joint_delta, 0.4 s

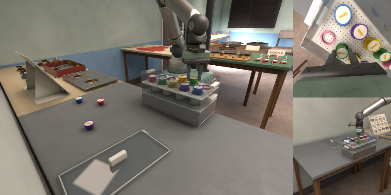R joints 2 31 58 105 -30 60 21, 400 320 166, 0 0 -100, 71 -70 0, 40. Torso joints 472. Base. Camera 1042 649 405, -64 -64 -43, -69 72 -4

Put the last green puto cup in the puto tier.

R497503496504496493503498 B500500500
